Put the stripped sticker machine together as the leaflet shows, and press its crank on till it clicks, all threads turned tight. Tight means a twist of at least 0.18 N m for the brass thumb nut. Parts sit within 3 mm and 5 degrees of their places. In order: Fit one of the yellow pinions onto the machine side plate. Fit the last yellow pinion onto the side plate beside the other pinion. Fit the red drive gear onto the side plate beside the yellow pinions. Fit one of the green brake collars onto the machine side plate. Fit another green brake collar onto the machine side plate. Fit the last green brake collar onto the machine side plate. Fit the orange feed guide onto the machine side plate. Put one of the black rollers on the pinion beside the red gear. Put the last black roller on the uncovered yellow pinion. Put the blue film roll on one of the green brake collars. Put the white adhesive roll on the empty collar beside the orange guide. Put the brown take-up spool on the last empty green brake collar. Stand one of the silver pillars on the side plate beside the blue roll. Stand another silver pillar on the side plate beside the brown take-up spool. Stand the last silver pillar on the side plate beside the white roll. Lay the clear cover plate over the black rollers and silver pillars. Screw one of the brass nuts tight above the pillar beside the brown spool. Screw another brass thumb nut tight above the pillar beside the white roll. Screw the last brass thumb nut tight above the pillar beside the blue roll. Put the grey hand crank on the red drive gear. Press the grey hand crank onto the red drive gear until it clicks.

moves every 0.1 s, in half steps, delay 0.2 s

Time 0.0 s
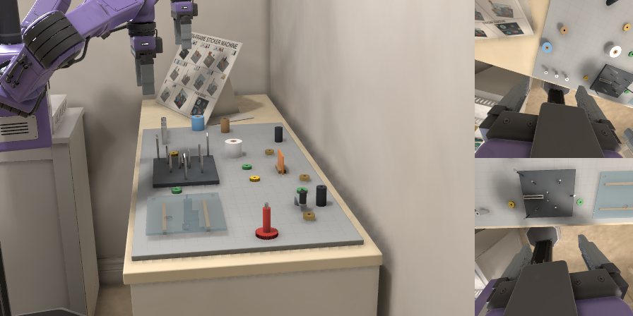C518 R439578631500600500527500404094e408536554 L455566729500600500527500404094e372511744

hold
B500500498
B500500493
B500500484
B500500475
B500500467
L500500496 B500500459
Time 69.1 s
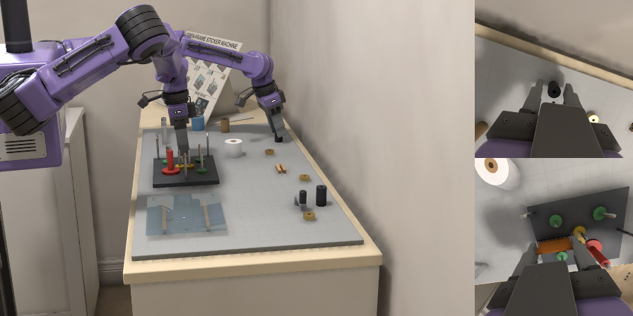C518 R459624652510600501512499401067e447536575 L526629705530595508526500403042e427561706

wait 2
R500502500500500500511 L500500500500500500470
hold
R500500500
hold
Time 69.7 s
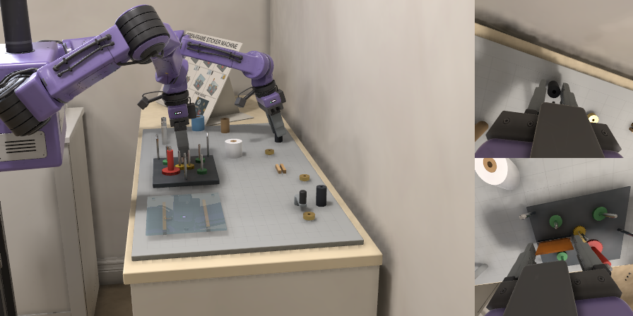C518 R459625652510600501512500401078e448536575 L526629705530595508526500403031e428561706

hold
hold
hold
hold
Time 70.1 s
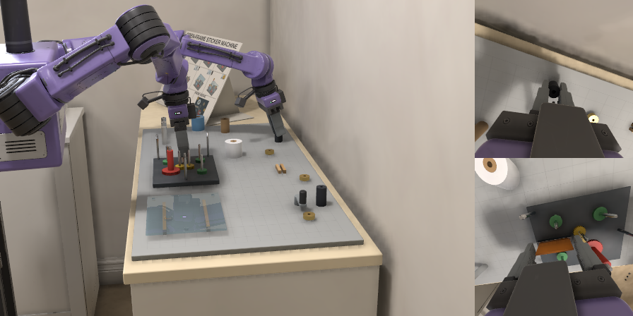C518 R459625652510600501512500401078e448536575 L526629705530595508526500403022e428561706

hold
hold
hold
hold
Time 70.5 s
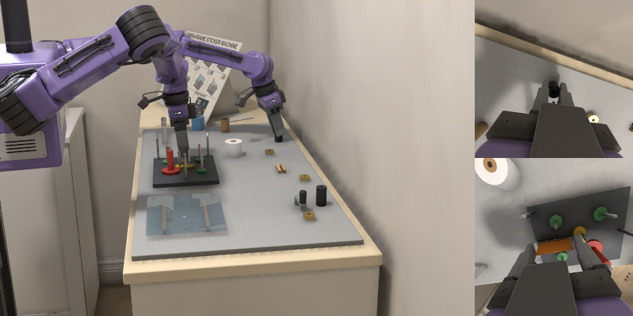C518 R459625652510600501512500401078e448536575 L526629705530595508526500403022e427561706

R500470500
R502440496e489478483
R519412483500502500500e486470465
R540410464500504500497e489476449 L498494498
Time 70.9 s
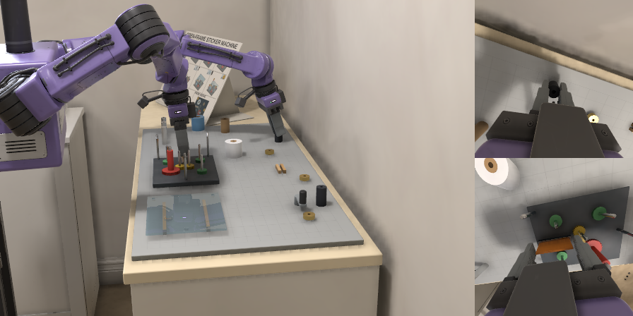C518 R459623652510600501512500401078e447535575 L526629705529595508526500403022e427561706

R578440434500506500500e496494434 L494470492500498500500
R607478408500508500492e506516424 L483444481
R624510392500508500500e512532421 L453430451500492500500
R628520389500510500491e512538427 L420434422500488500500
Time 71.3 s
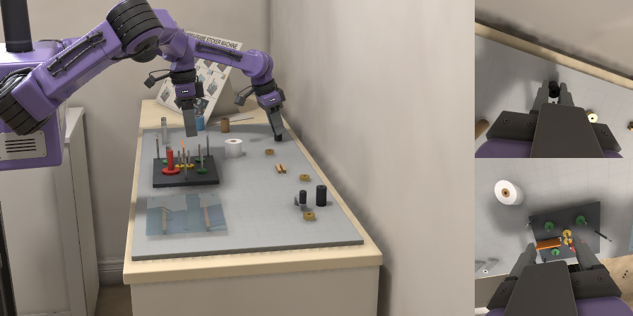C518 R467609645510599501510500400067e445531567 L525627704530595508527500404022e427559706

R626522387500508500500e509540436 L391446396500484500500e446372507
R626520387498510500491e509542446 L376452387498482502500e441382489
R630520385498510498500e508544454 L372456383498480502500e441392471
R632522385498510498494e512546467 L372456381498480502500e440402455
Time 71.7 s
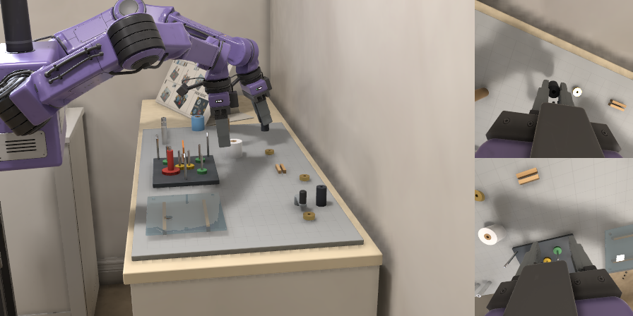C518 R489612627509600501504500400049e447537554 L513616691530595511533500406022e421541709

R634522385500510498500e513546477 L374458381500480502500e441412445
R632522385500508498500e517548491 L372456379500480502500e439420437
R632522387500508498500e520550507 L372458381500480504500
R632522387500510498500e525556525 L372458381500482502500
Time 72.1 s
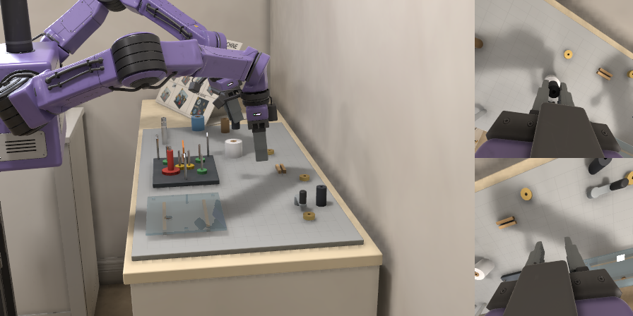C518 R512616607509600500498500400043e449545548 L491608671529595514544500410022e410523702

R624520394500510498500 L374460381500482502500
R611516408500508496500 L378466383500482502500
R580512434498504496500 L397494402500484502500
R550506461 L422526428500488502500e483494451
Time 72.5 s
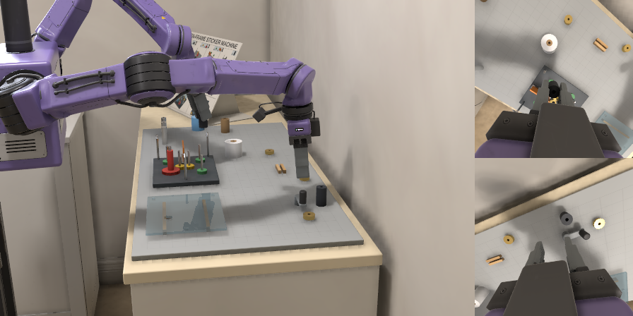C518 R534620588509600500493500400043e453555551 L470601650527595517554500416022e399512690

R525502485498502498500 L452552457498492502500e515512477
L477560479e528518492
L492544492
L498524496
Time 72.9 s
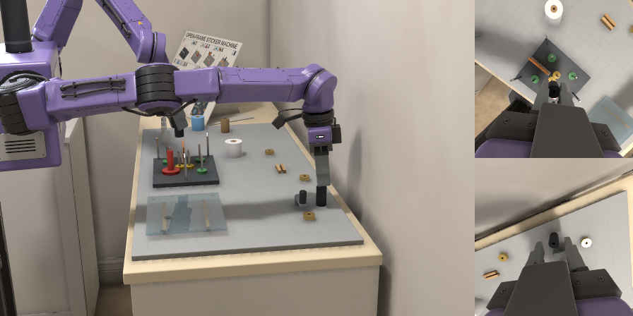C518 R543621581510600499491500400043e456562560 L458605638525595519560500420022e394509680

hold
L498500500
hold
hold
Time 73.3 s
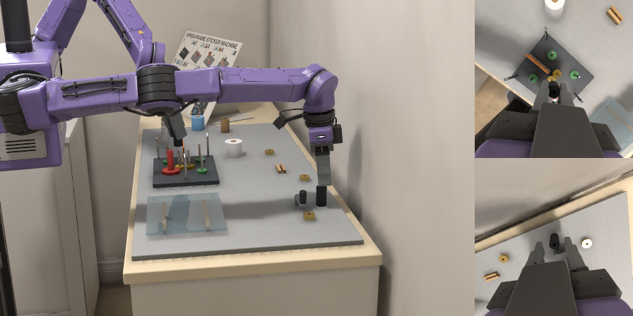C518 R543621581510599499491500400043e456562561 L457610637525595518560500420022e397511679

hold
hold
hold
R502520500 L500510502
R504538500 L500520504
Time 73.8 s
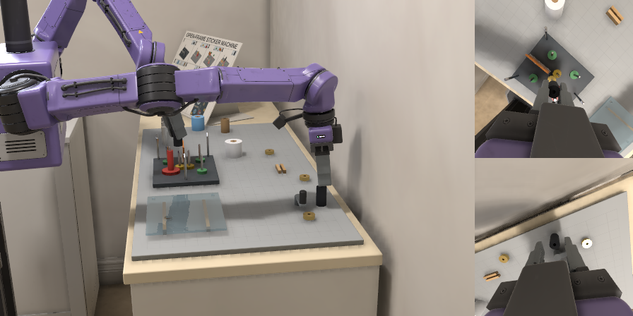C518 R543621581510599499491500400043e456562561 L457610638525595518560500420022e397511680

R504550500 L500528504
R502542500 L500524502
R500526498
L498506500
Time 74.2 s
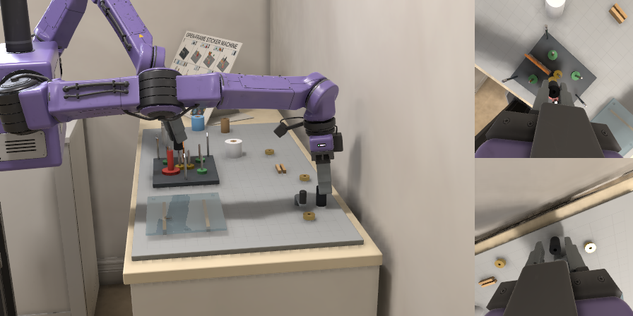C518 R544627581510599499491500400043e457564562 L457613638525595518560500420022e397511679

hold
hold
hold
L498524500e524514509
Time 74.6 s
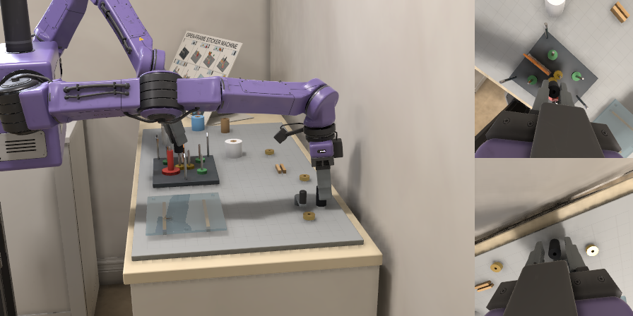C518 R544629581510599499491500400043e457566562 L457614638525595518560500420022e398512678

L498548500e536524504
L498558500e536528498
L498548500
L498528500
hold
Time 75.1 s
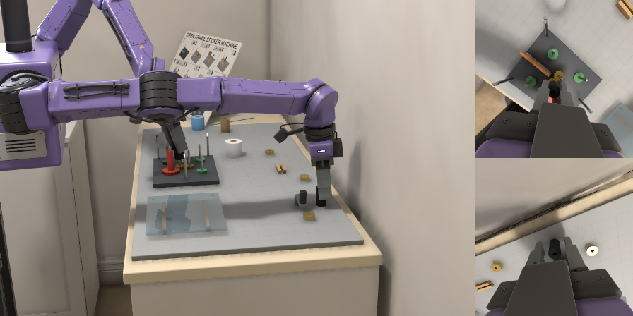C518 R544629581510599499491500400043e457566562 L457620638526595519560500420022e402514678

hold
L498500500
hold
R498500500500500500470 L498500500500500500511
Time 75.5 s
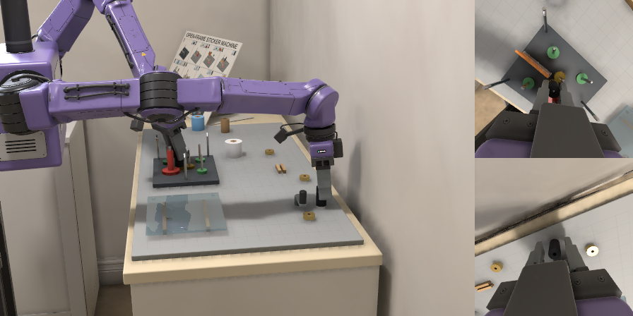C518 R544629581510599499491500400043e457566562 L457624638525595518560500420022e403516677

hold
hold
hold
hold
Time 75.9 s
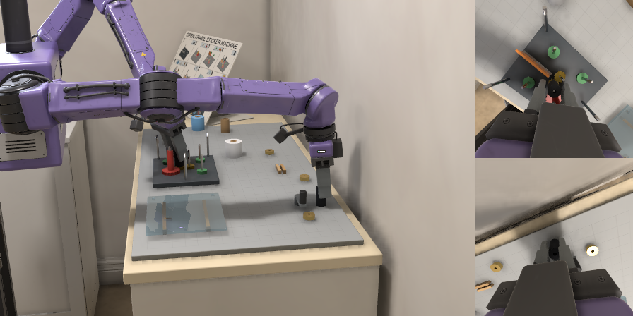C518 R544629581510599499491500400022e457566561 L457624638525595518560500420033e403516677

hold
R494472506 L500470500
R483448513 L500442502
R456434536e483440447 L501416516500502502500
R423444558500498500500 L500414534500506502503
R396456579 L506436574498514506500e481482601
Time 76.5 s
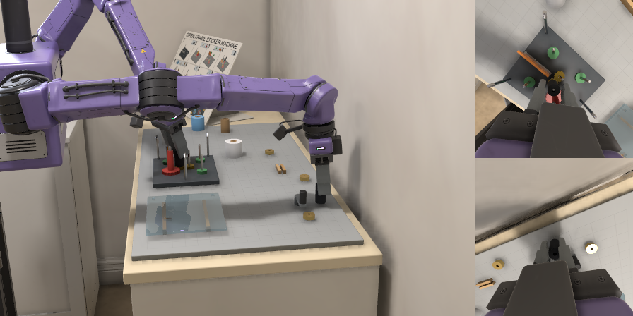C518 R543627581510599499491500400022e456563560 L457622638525595518560500420033e402514678

R379464590 L510472617496522508508e487498633
R371466597 L512504651493528512500e492516660
R368468601500498502500 L511520665493532514507e485532663
R366468601 L511524667493532514500e478544657
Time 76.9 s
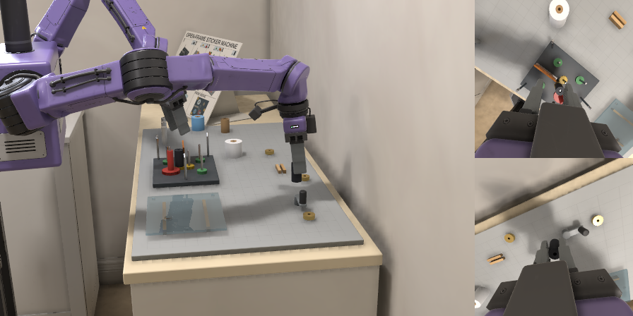C518 R528617592512599499492500400022e452551548 L458608648524596515554500416042e398511693

R367470599 L509526665495532514508e470556649
R367470597 L511526665497532514500e463564636
R367468599502498502500 L511526667497532514505e459570622
R367468599 L511526669499532514500e458572604
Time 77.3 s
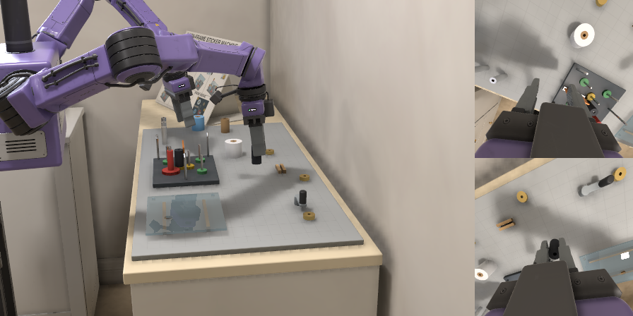C518 R505612609512599499492500400022e447541546 L460612676518598507537499407057e394517721

R368468601 L511524669499532514500e459570588
R375476593500498502500 L509524669499532514500e466568570
R385488586 L511524669499530514500e473564557
R415510564 L509524661501528514500e484556541
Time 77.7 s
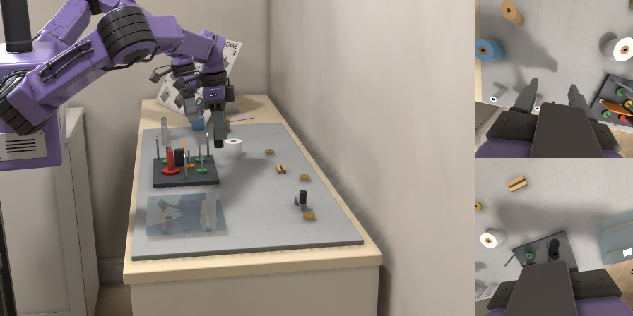C518 R482606626511599500493500400022e444533551 L461616704511599501518499402062e386530741

R448532541 L510520645503526512500e495546528
R477536517 L508514609503520510500
R494526504 L508508569502514506500
L504502534
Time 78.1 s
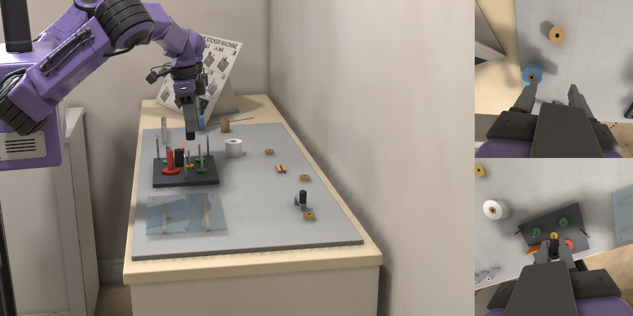C518 R466606638511599499494500400022e442528559 L462620732503600499501499400062e382540749

hold
L500498504
hold
hold
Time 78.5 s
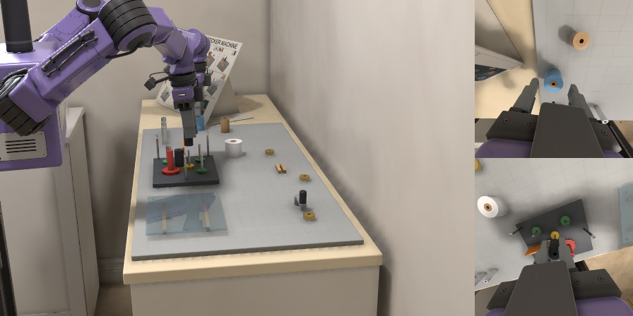C518 R465610638511599500494500400022e443529560 L463621741500600499494499400062e383543750

hold
hold
hold
hold
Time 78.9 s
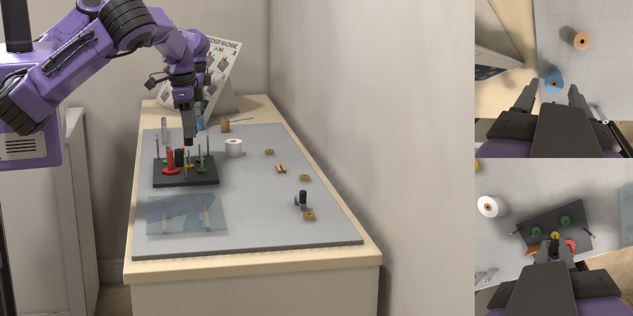C518 R465610638511599500494500400022e443529560 L463621741500600500495500400062e383543750

R498510500 L500520498
R498518500 L500540498
R498526500 L500552498
R500524500 L502544500502500500500
L500528500
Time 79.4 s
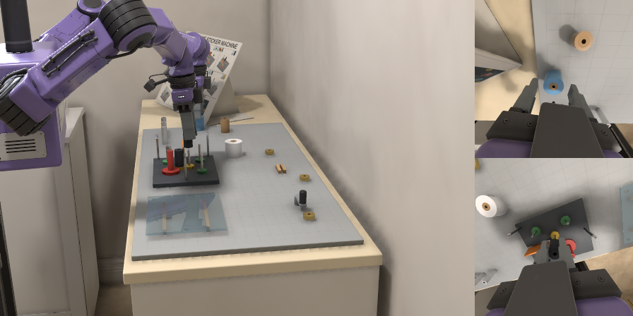C518 R465611638511599500494500400022e443529561 L463625741500600500495500400062e383543750

hold
hold
R500500500
hold
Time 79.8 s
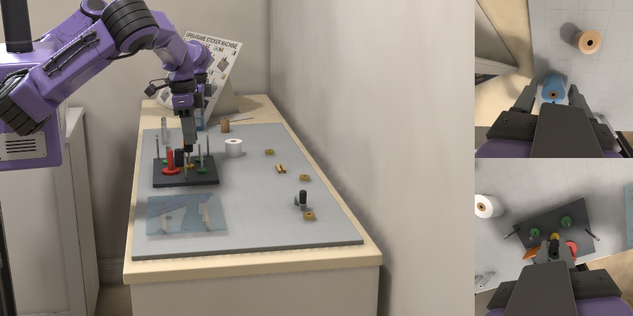C518 R465614638511599500494500400022e444530561 L463630741500600501495501400062e385545750

R500504500
R500524500e510514503
R498546500e516524507
R500554500
R500548500
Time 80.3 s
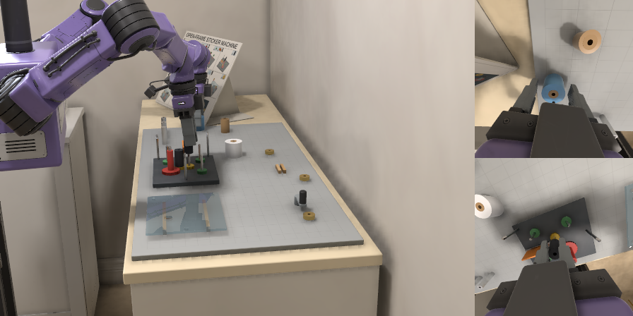C518 R465616638511599499494500400022e444530561 L463630741500600501495501400062e385545750

R500528500
hold
hold
hold
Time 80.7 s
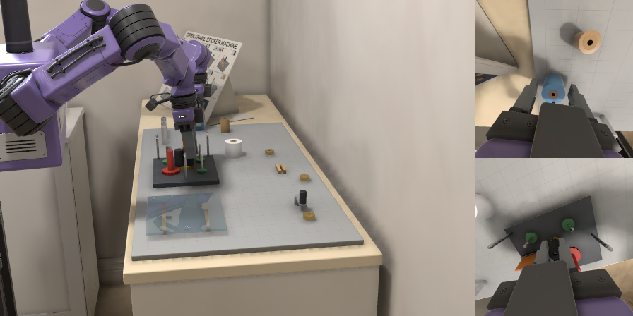C518 R465624638510599499494500400022e447534563 L463630741500600501495501400062e385545750

R500500500500500500511 L500500500500500500470
hold
hold
hold
hold
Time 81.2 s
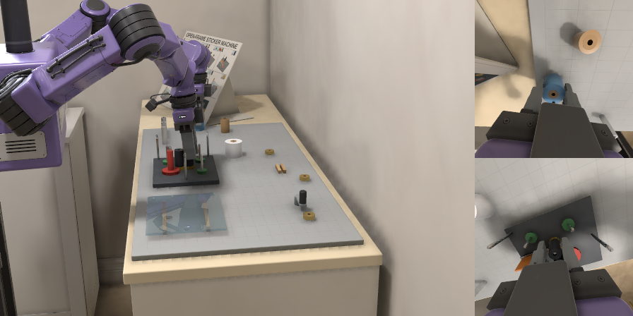C518 R465624638511599499494500400033e447534563 L463630741500600501495501400040e385545750

hold
R500474500 L498474492500500500490
R502448498 L497448480e488484499
R516420495500498500500e483476479 L491434439
R535412486500494502523e487486473 L481438397
R573430474500482508500e502512468 L475454360
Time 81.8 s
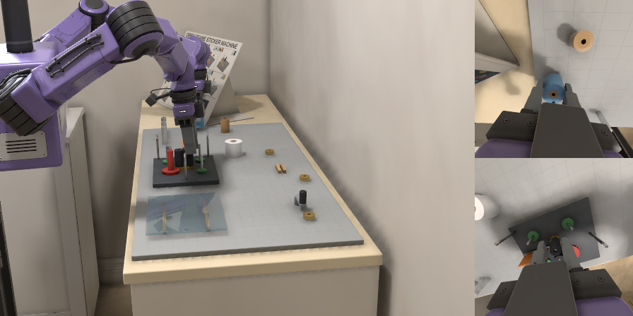C518 R465620638511599500494500400033e446532562 L463627740500600500495500400039e384543750

R606456462499468512530e518536471 L474462346
R629488453499462514500e531556482 L474468342
R629506453499462512500e532560494 L472468342
R604514459499470510500 L472468340
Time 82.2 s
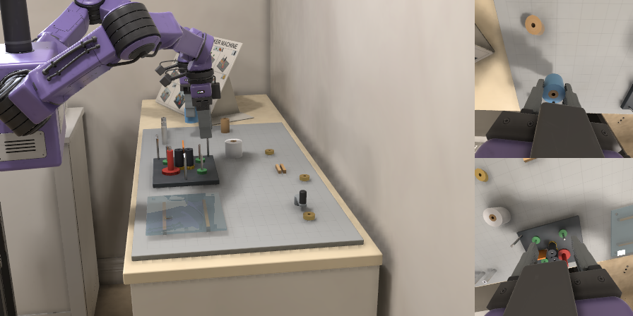C518 R478607634506600500506500400068e445533558 L459617717500600501495501400039e384536746

R574512472498478506500 L470468340
R539506484 L470466340498502500500e538450424
L470466340e538456420
L470468340e539460414
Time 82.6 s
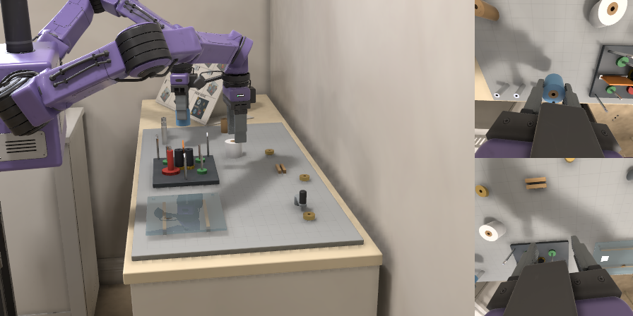C518 R495609628500600500523500403068e450542557 L455611690500600501495501400039e390527736

L472470342e537464406
L474480352e535472408
L477492371
L483516409
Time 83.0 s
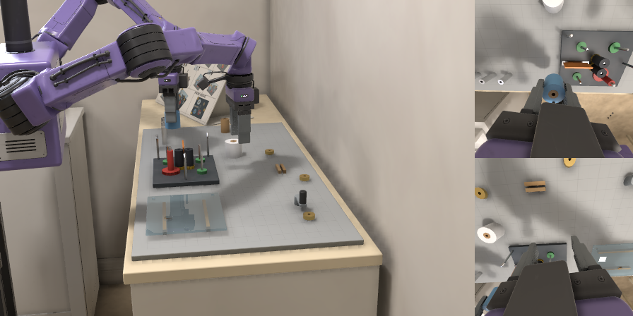C518 R497609627500600500524500403068e451542558 L450606663500600501494501400039e396519721

L493534450
L497534480
hold
hold
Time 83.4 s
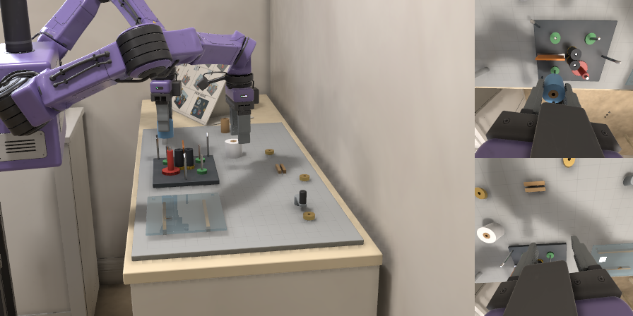C518 R496609627500600500524500403068e451542558 L448609648500600501494501400039e402517709

L500500500
hold
hold
hold
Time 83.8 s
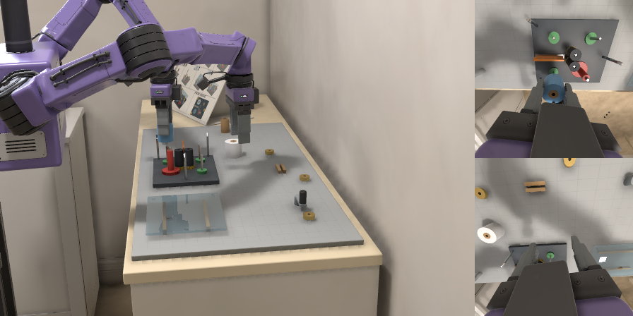C518 R496609627500600500524500403068e451542558 L448610648500600501494501400039e403518708

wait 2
L500510500
L500522502
L500528502
L500524502
L500514500
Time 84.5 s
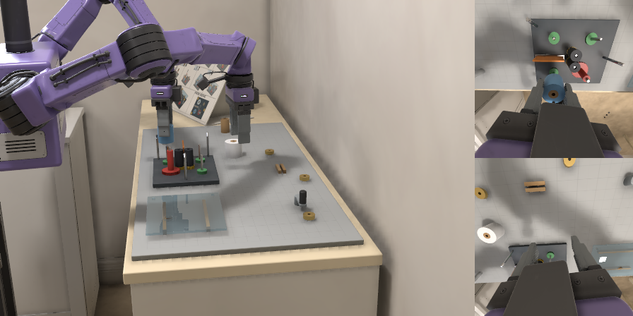C518 R496609627500600500524500403068e451542558 L448612648500600500494500400039e403518708

hold
hold
L500500500
hold
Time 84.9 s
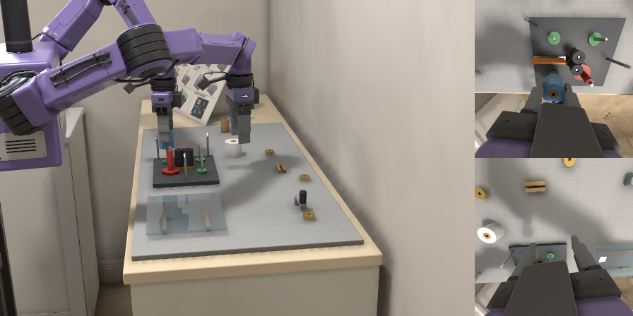C518 R497609627500600500524500403068e451542558 L448615648500600500494500400039e404519707

L500504500
L500524500e514512501
L500546500
L500554500
L500546500
L498526500
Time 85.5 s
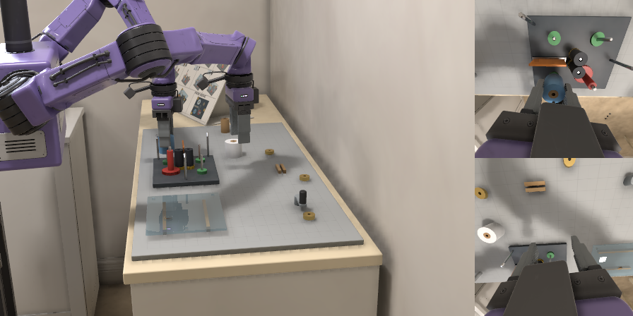C518 R496609627500600500524500403068e451542558 L448620648500600501494501400039e406520707

L498512500
hold
hold
L500500500500500500512
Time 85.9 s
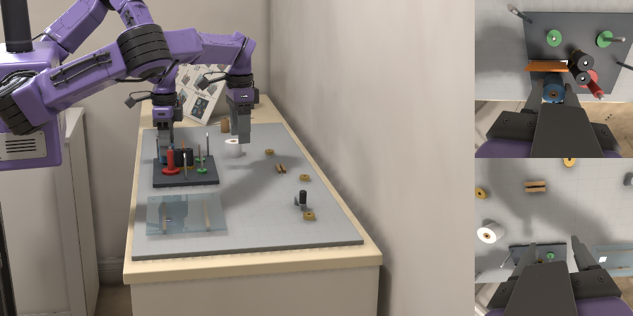C518 R497609627500600500524500403068e451542558 L448624648500600500494500400039e409522705

hold
hold
hold
hold
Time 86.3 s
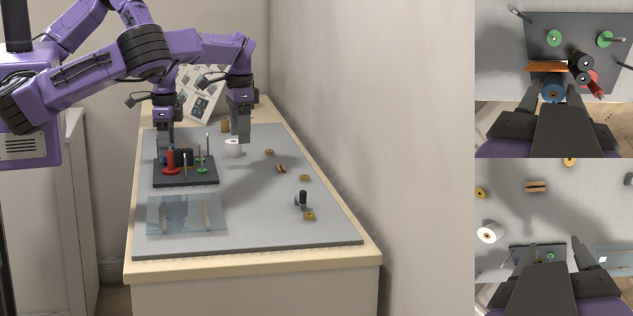C518 R497609627500600500524500403068e451542558 L448625648500600500494500400051e409522705

hold
L500474500
L500446502
L502414506e465476524
L505402516e460478534
L520408545
L536428576
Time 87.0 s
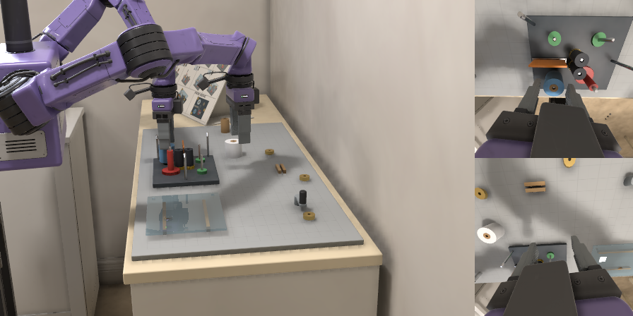C518 R497609627500600500524500403068e451542558 L448617648500600500494500400051e405520707

L550466611500498502500
R502498504 L559502629e488530573
R499482518 L565526642e496542574
R498470540 L566536644500498500497e500548568
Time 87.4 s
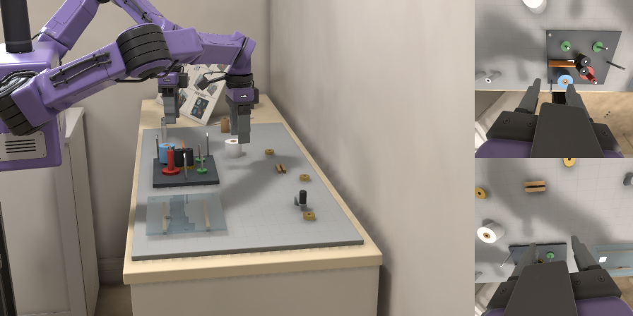C518 R496609627500600500524500403068e451542558 L453604659500600500494500400051e399518716

R492480582500498500500 L564538646e499548560
R488506620 L564540644502496498500e501550552
R484528647 L564540646e504552546
R484538655 L566540646e508552538
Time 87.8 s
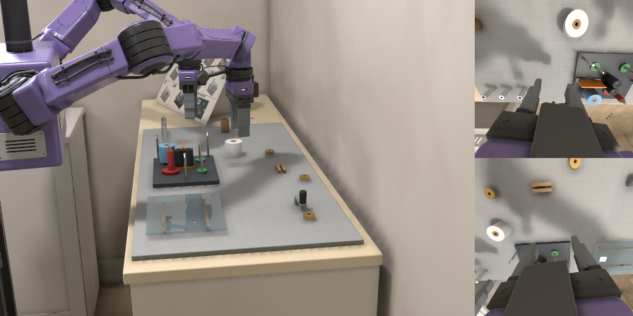C518 R496605633500600500524500403068e451541563 L464609683499600499495499400048e398526728

R484544653 L566538646500498500500e512552531
R484550641 L565536642e519554523
R486558603 L559534629502498500500e523552515
R493560562 L552530613502498498500
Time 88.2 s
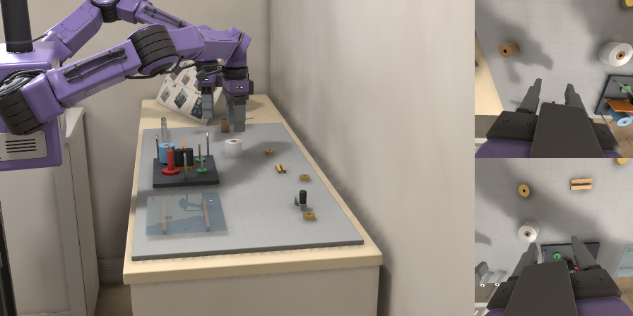C518 R493611658500600499525499403068e451547587 L474615708500600499497499400048e399535736

R499546524 L538522580
L525514549
hold
L506500508
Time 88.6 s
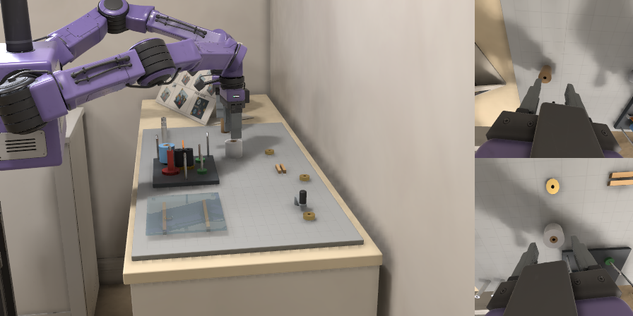C518 R491621672500600499525499403068e447556601 L483621729499600499498499400048e403543738

hold
hold
hold
L500500498
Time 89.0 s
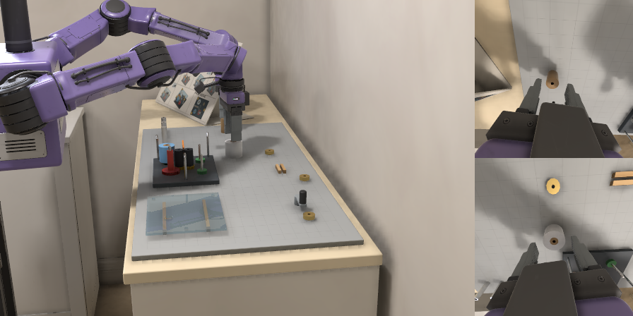C518 R491621672500600500525500403068e447556601 L485621732500600500498500400048e404544738

hold
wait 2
R502520498
R502540498
R502550498
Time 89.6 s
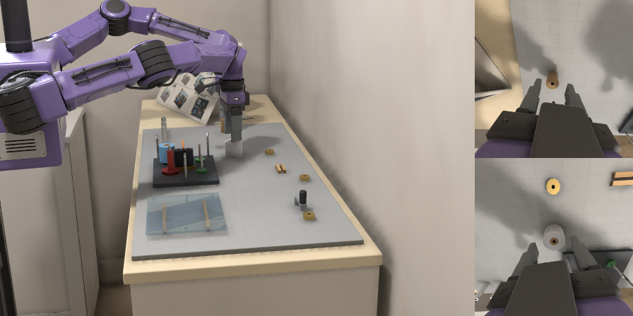C518 R492621672500600500525500403068e447556601 L485621732500600500498500400048e404544738

R502542500
R500526500
hold
hold
